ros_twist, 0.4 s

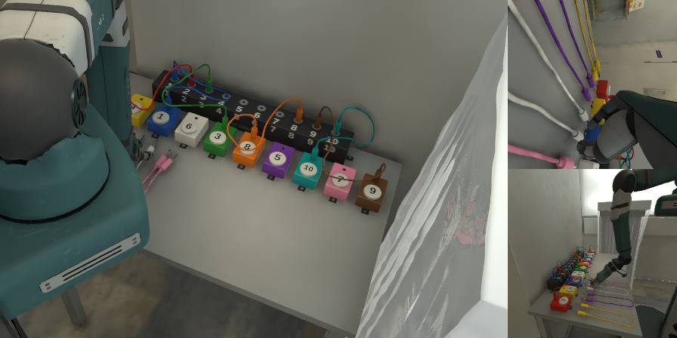R 352 369 752, 70 11 -70, -10 99 5, 12, tips 16 28 124, 16 67 125, 6 44 74. Base. Camera -12 -411 1653, 46 48 -75, 79 -60 9

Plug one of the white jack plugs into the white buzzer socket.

twist: {linear: {x: 0.013, y: 0.004, z: -0.044}, angular: {x: 0.00, y: 0.00, z: -0.03}}
gripper: {position: 0.000}
thumb: {thumb_x: 0.003, thumb_y: 0.020, thumb_z: -0.005}
index: {index_x: 0.003, index_y: -0.023, index_z: -0.006}
middle: {middle_x: 0.000, middle_y: 0.000, middle_z: -0.006}
cmd_vel: {linear: {x: 0.000, y: 0.000}, angular: {z: 0.000}}
